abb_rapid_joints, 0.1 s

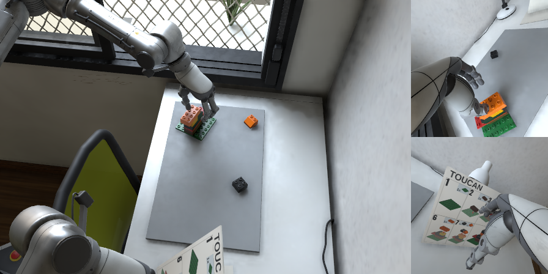R joints 98 27 -62 88 -116 95 -103, 600 99 1030, 0 0 -100, 100 0 0, 104, tips 9 -10 133, 25 112 135, 7 113 135, -11 113 131. L joints 38 110 -55 104 113 -34 -11, 525 627 902, 0 0 -100, -98 22 0, 44, tips 14 -20 134, 26 -80 135, 7 -81 135, -11 -44 71. Torso joints 607. Base. Camera 773 -36 1764, -18 55 -81, 94 33 1
T_ROB_R: MoveAbsJ [98.4,27.4,-62.2,87.5,-116.2,95.4,-103.4], vmax, fine, tool0;
T_ROB_R: g_MoveTo 103.7;
T_ROB_R: Set_thumb [8.8,-10.0,133.1];
T_ROB_R: Set_index [24.9,112.2,134.9];
T_ROB_R: Set_middle [6.5,112.7,135.3];
T_ROB_R: Set_ring [-11.4,113.1,131.3];
T_ROB_L: MoveAbsJ [38.2,110.1,-55.0,103.6,113.3,-33.9,-11.3], vmax, fine, tool0;
T_ROB_L: g_MoveTo 43.8;
T_ROB_L: Set_thumb [13.6,-20.4,133.8];
T_ROB_L: Set_index [26.1,-80.1,134.8];
T_ROB_L: Set_middle [6.8,-80.6,135.4];
T_ROB_L: Set_ring [-10.9,-43.8,71.2];
Set_torso [606.9];
Set_base [0.0,0.0,0.0];

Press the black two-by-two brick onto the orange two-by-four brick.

T_ROB_L: MoveAbsJ [41.8,102.3,-51.8,100.4,108.3,-40.5,-11.4], vmax, fine, tool0;
T_ROB_L: g_MoveTo 43.6;
T_ROB_L: Set_thumb [13.5,-19.9,133.8];
T_ROB_L: Set_middle [6.9,-80.4,135.5];
T_ROB_L: Set_ring [-10.9,-44.0,71.0];
